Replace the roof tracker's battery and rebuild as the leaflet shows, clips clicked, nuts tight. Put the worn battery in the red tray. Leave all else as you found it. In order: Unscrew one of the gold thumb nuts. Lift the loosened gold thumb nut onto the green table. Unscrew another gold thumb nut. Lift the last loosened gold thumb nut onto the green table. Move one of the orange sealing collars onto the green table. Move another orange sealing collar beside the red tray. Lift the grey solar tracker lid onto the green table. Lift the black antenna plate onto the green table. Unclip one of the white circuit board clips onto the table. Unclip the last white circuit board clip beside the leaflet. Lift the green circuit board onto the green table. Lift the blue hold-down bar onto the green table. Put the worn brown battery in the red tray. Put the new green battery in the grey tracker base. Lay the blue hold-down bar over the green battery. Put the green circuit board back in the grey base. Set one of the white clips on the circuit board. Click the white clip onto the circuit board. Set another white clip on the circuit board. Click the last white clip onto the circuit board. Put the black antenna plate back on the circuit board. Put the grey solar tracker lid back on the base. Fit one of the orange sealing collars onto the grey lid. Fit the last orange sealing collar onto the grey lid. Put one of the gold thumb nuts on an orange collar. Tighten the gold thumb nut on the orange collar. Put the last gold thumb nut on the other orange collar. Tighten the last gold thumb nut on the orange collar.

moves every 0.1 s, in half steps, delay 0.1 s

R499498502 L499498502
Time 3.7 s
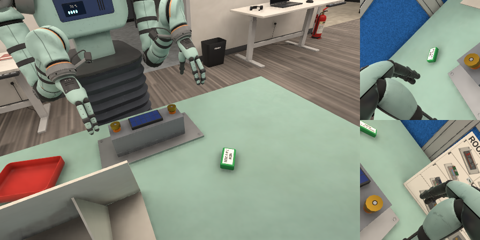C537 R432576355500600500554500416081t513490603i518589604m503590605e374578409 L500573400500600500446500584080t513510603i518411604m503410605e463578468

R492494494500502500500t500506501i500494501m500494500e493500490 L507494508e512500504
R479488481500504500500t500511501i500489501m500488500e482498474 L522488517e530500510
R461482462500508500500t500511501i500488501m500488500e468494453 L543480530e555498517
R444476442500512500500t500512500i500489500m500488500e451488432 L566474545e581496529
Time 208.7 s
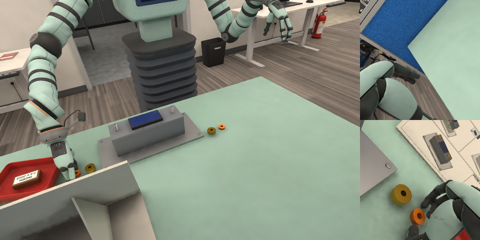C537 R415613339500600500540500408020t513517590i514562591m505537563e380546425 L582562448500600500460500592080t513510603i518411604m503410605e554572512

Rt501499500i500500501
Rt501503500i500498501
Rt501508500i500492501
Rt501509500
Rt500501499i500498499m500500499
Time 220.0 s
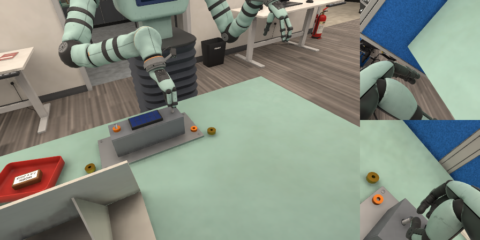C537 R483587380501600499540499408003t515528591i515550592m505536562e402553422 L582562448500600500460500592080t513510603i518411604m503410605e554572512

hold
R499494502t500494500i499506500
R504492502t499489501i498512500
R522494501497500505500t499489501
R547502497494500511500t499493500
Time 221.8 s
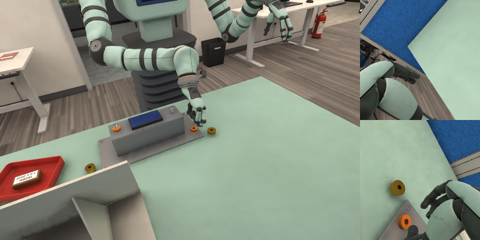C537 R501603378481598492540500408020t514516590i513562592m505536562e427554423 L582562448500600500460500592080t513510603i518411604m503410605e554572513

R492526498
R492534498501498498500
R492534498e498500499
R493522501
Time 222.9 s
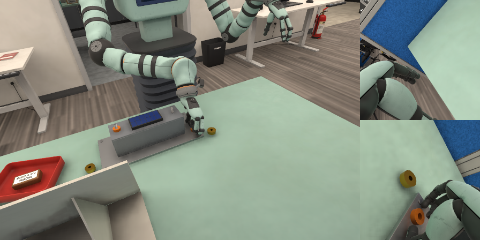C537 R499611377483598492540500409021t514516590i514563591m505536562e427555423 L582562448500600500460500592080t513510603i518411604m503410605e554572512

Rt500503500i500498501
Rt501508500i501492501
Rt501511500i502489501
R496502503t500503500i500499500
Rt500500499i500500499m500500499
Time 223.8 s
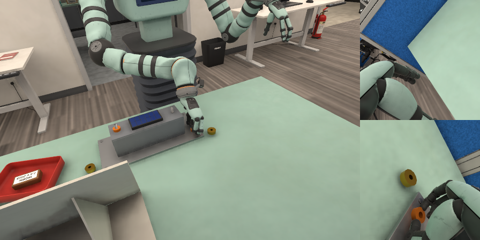C537 R499611377482598492540500408008t514525590i515555590m505536560e426555423 L582562448500600500460500592080t513510603i518411604m503410605e554572512

R496448503t500502499i500497500
R494430503t500501500i500499500m500500497
R489418503
R482416504t500502499i500498499m500501498e481484485
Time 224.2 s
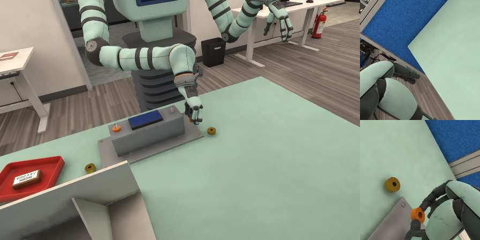C537 R498599377482598492540500409008t514525590i515555591m505536556e424554422 L582562448500600500460500592080t513510603i518411604m503410605e554572513

R464428508t501503499i501497499e466490487
R447446510i501496499m500501498e453498495
R443472510500500500500t501504499e449504502
R450490510t500505498i500496498e454504505
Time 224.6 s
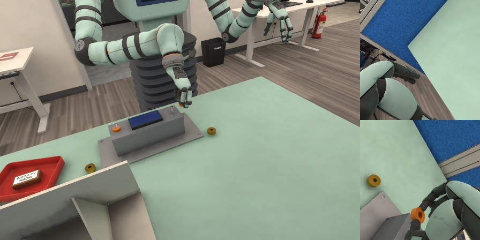C537 R490585379483598492541499409009t515525590i515554591m505538554e417552420 L582562448500600500460500592080t513510603i518411604m503410605e554572512

R464502508m500500499
R479504505i500496499
R490500502t500503500i500497500
Rt500502500i500498500m500500501
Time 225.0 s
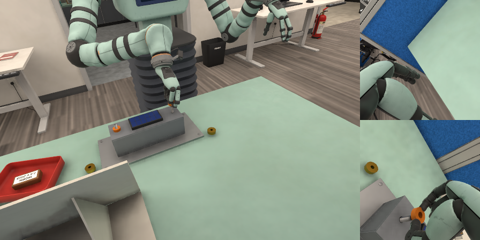C537 R483586380483598492541499409008t514525590i515554591m505538553e409553421 L582562448500600500460500592080t513510603i518411604m503410605e554572513

Rm500500502
Rt501502499
Rm500500502
hold
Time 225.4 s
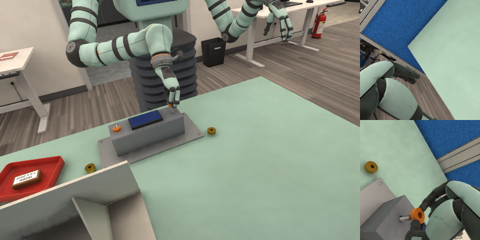C537 R483586380483598492541500409009t514525590i515554591m505538555e409553421 L582562448500600500460500592080t513510603i518411604m503410605e554572513

R501498503
hold
hold
hold
R496502503499502497500
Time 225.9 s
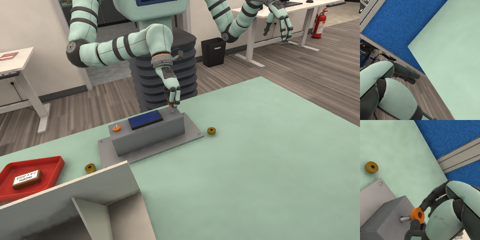C537 R483586380483598492541500409009t515525590i515554591m505538556e409553421 L582562448500600500460500592080t513510603i518411604m503410605e554572513

R496506503497502496500
R496510503
R496514503
R499520502
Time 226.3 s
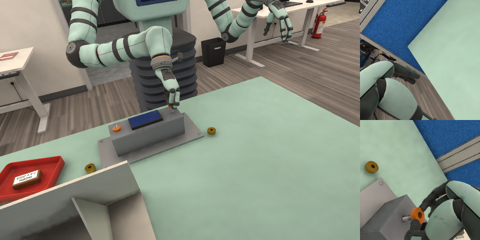C537 R483588380484598491540498408009t515525590i515554591m505538556e408554422 L582562448500600500460500592080t513510603i518411604m503410605e554572513

R499526502
R499520502
R499510502
R497504501
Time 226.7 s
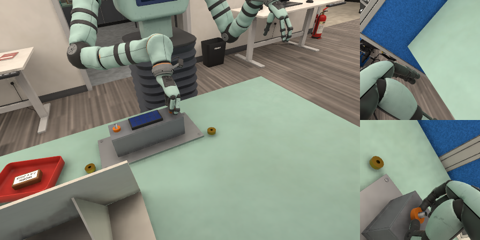C537 R483593380484598491540498408009t515525590i515554591m505538556e408555423 L582562448500600500460500592080t513510603i518411604m503410605e554572513

hold
Ri501497499
Rt500503499i501496498
Ri501497499m500500499
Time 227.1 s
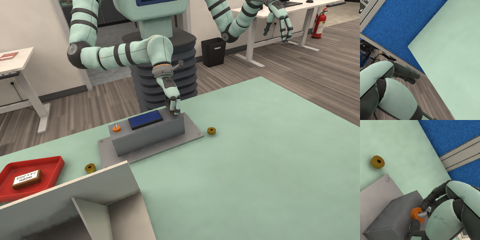C537 R483594380484598491540498408009t515525590i515554591m505538556e408555423 L582562448500600500460500592080t513510603i518411604m503410605e554572513

Rt500501500i500499500m500500499
Rt500499500i499501500m500500501
Rt500498500i499502500m500500501
Rt500498500i500502500
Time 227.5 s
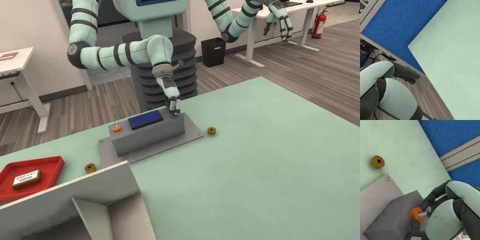C537 R483594380484598491540498408010t515524590i515555591m505538555e408555423 L582562448500600500460500592080t513510603i518411604m503410605e554572512

Rt500497500i500503500
Rt499493502i499506501m500500501
Rt499492502i499507501m500500502
Rt499493501i499507501m500500503
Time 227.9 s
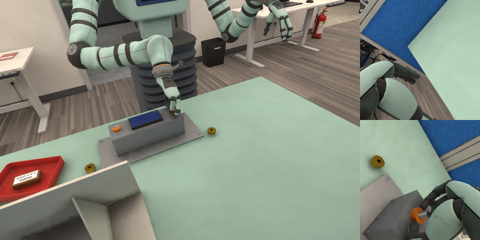C537 R483594380484598491540498408016t514520590i514559591m505538556e408555423 L582562448500600500460500592080t513510603i518411604m503410605e554572512

R499500502t499494500i499505500m500498506
R499496502m500499507
R499480502t500499500
R499462502t500504499i500496499m500501502
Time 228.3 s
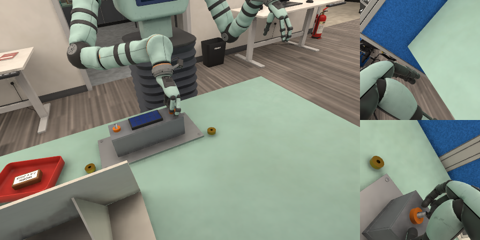C537 R483593380484598491540498408025t513513591i513565591m505536562e408555423 L582562448500600500460500592080t513510603i518411604m503410605e554572512

R499456502t501507499i501493499m500500497
R499462502t501508499i501493499m500500497e502488488
R499476502t500498501i500500501m500500501
Rt500497501
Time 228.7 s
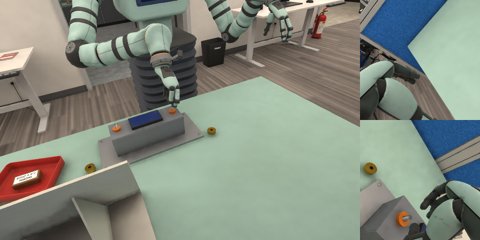C537 R483585380484598491540498408015t514520590i514559590m505536560e408554421 L582562448500600500460500592080t513510603i518411604m503410605e554572512

hold
Ri500502500
Ri500501500
Rt500499502i500504504m500500503
Rt500492510i500511511m499504518
Rt502482513i501521512m498522536
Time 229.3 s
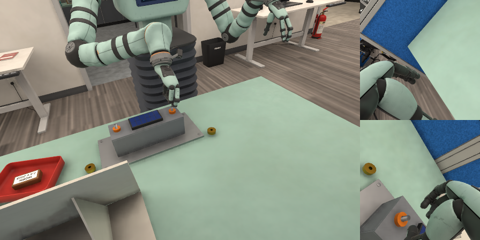C537 R483585380484598491540498408021t514516591i514563593m505536563e408553421 L582562448500600500460500592080t513510603i518411604m503410605e555572512

Rt500478510i503523507m498544537
Rt501482503i504513502m499544523
Rt498491499
Rt498496499i502501500m500514500
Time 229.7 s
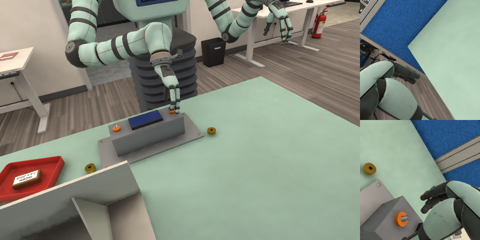C537 R483585380484598491540498408075t515494604i516589604m503574605e408553421 L582562448500600500460500592080t513510603i518411604m503410605e555572512

Rt498497499m500508499
hold
Rt500499500
hold
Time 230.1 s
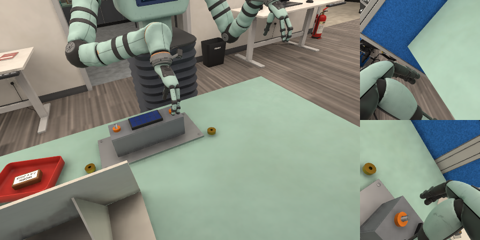C537 R483585380484598491540498408081t513489603i518589604m503589605e408553421 L582562448500600500460500592080t513510603i518411604m503410605e555572512

R499496502t500506501i500498500m500498500
R510496498501500498500t500512501i500493501m500492500
R525494495502500496500t500513501i500488501m500488500
R549494492503500495500t500513500i500486500m500488500
R573496486505500491500t500513500i500487500m500488500
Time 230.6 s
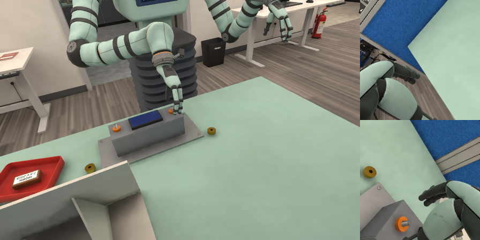C537 R486584379485599492540498408070t513500604i518582605m503582605e411553420 L582562448500600500460500592080t513510603i518411604m503410605e555572512

R585500484506500489500t500506500i500489500m500488500
R590508484504500488500t500506500i500494500m500495500
R579526487504498488500i500496500m500495500
R559546491504498488500t500505500m501500500
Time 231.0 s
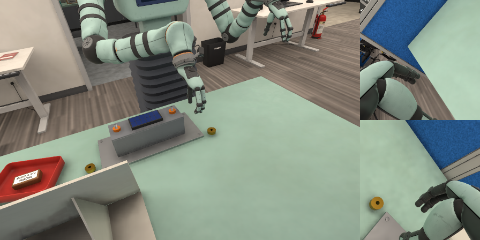C537 R504586376492600497539500408045t513510604i518567605m503568605e427550419 L582562448500600500460500592080t513510603i518411604m503410605e555572512

R538552493503500490500t500499500m500499500
R517550498502500492500t500502500i500498500m500499500
R504538500500500491500t500499500i500500501
R500524500i500501500
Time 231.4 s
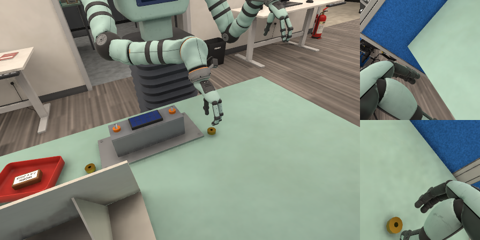C537 R514597374498600500540501408041t513513604i518565605m503567605e435550421 L582562448500600500460500592080t513510603i518411604m503410605e554573512

R497512501i500501500
hold
hold
hold
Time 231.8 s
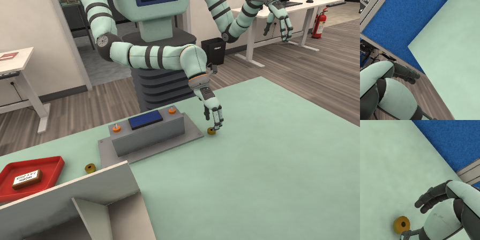C537 R514601374500600500540500408041t513512604i518566605m503566605e435551422 L582562448500600500460500592080t513510603i518411604m503410605e554572512

R496510503e501494498
R496524503e504498500
R497534501503500499500
R499536502
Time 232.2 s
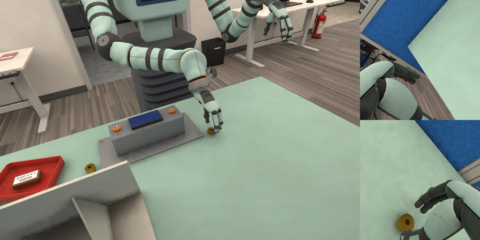C537 R514605374500600500540500408041t513512604i518566605m503566605e435550422 L582562448500600500460500592080t513510603i518411604m503410605e554572513

R497520501
hold
R496498503
hold
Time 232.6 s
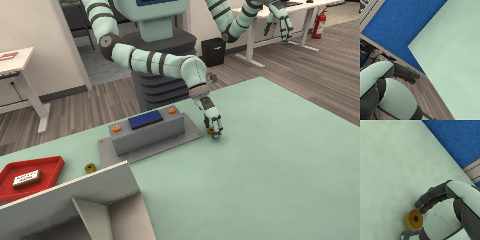C537 R514609374500600501540501408041t513512604i518566605m503566605e436551423 L582562448500600500460500592080t513510603i518411604m503410605e554572512

Rt500503500i500497500m500497500
Rt500508500i500491500m500492500
Rt500512500i500488500m500488500
Rt500501500i500499500m500499500
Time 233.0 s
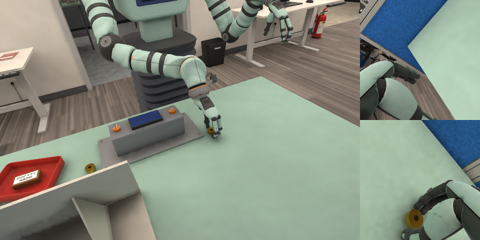C537 R514609374500600501540501408031t513517605i518560606m503561605e436552423 L582562448500600500460500592080t513510603i518411604m503410605e554572512

Rt500506499i500497499m500498499
Rt500507498i500495498m500499499
R499496502i500494499m500497500
R499486502t500503500i500497500
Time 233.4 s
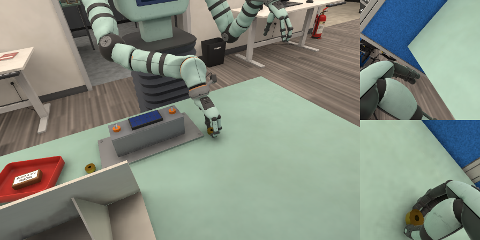C537 R514609374500600501540501408022t513522604i518557605m503558605e436552423 L582562448500600500460500592080t513510603i518411604m503410605e554572512

R497474501500498500500t501503500i499496500
R492462503500488500500t501505499i499496499m500498499
R485450503500478500500t501507498
R475442505500472500500i500495498
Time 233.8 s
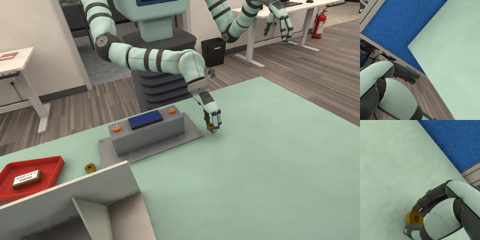C537 R514603375500600501545500411022t513522604i518556605m503557605e434551422 L582562448500600500460500592080t513510603i518411604m503410605e554572512

R462440507500470500500t501508498
R451446511500468500500t501508498i500494498m500498499
R446452512501466498500t501509498
R442456512503466499500i500493499m500497500
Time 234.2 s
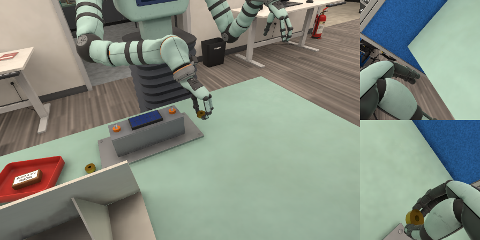C537 R505591376500600500565500424021t513523604i518556605m503557604e421549417 L582562448500600500460500592080t513510603i518411604m503410605e554572512

R439460513502468501500e425470483
R439464513502468501500m500497499
R442466512503468499500
R449468511503474499500
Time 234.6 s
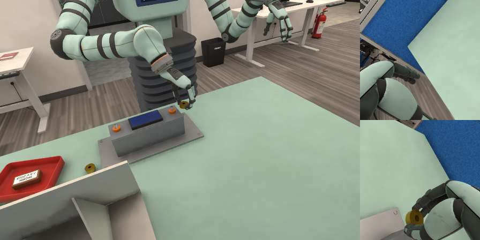C537 R492583379500600500582500442021t513523604i518556605m503556605e404543414 L582562448500600500460500592080t513510603i518411604m503410605e555573512

R460474508502480501500
R472482506502486501500
R484488505502490501500
R491492504t500506499i499496499m501498500
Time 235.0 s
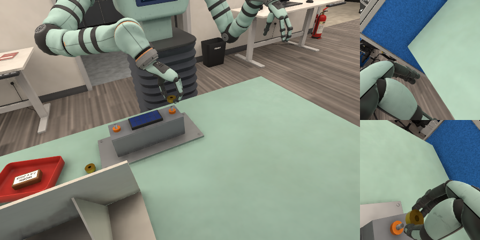C537 R484579380500600501589500454021t513523604i518555605m503556605e394538413 L582562448500600500460500592080t513510603i518411604m503410605e555573512

hold
hold
Rm500498499
R499498502
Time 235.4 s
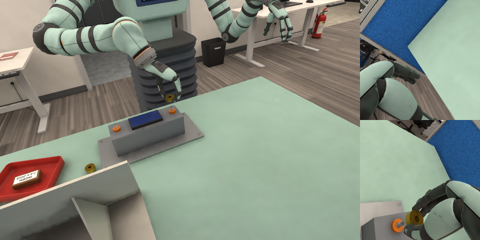C537 R484579380500600501590501455021t512522604i518556605m504556605e393538413 L582562448500600500460500592080t513510603i518411604m503410605e555573512

R499506502498500499500
R500514504496500498500
R500516504496500500500
R501516503496500500500
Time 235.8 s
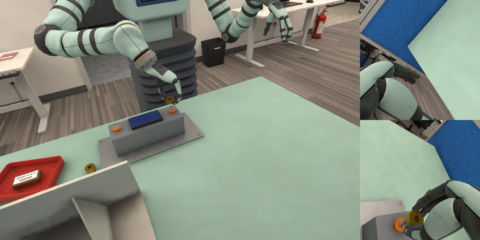C537 R484581381500600499590499455021t512522604i518556605m504556605e393539414 L582562448500600500460500592080t513510603i518411604m503410605e555573512

R501516503
R500514504
R499510502
R499506502
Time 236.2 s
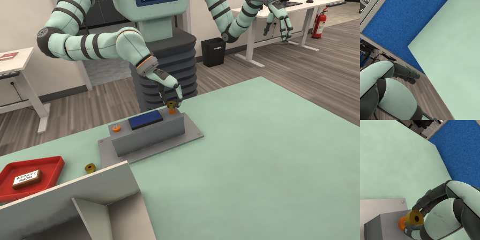C537 R484585381500600498590499455021t512522604i518556605m504556605e393541415 L582562448500600500460500592080t513510603i518411604m503410605e555573512

R499504502
R499504502500506500500
R499502502500538500500
R499498502500572500500
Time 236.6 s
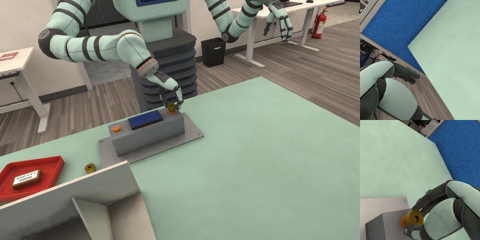C537 R484587381500600498587499450021t513522604i518556605m504556605e394542416 L582562448500600500460500592080t513510603i518411604m503410605e555573512

R500498500499588497500t502507498e537548524
R500498500499586497500t502508498i499494498m500497499
R499498502498554499500t502510497
Rt501510498i500494498
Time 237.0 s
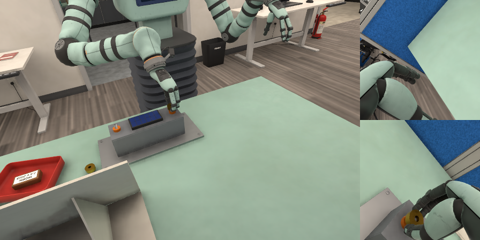C537 R484587381501600499543498410021t513523604i518555605m504556605e400551420 L582562448500600500460500592080t513510603i518411604m503410605e554572512

Rt501508498i500495499
Rt501506499i500496500m500498500
Rt501505499i500497499
Rt500502500i500499500m500499500
Rt500499500i500500499m500500499
